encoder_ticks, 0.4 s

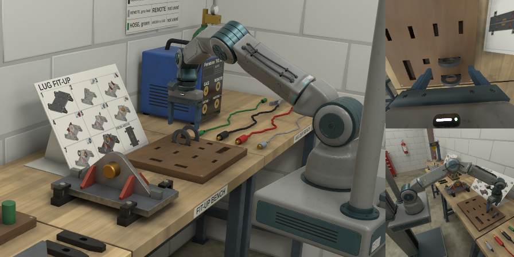R joints -2 63 -41 64 40 67 44, 692 -192 915, 1 0 -100, 99 15 1, 90. Torso joints 549. Base. Camera -546 1505 1524, 55 -78 -29, -80 -59 6
2021,2759,1583,2771,2498,2805,2546,90,549,0,0,2048

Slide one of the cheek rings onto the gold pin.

2022,2771,1587,2769,2499,2796,2547,90,549,0,0,2048
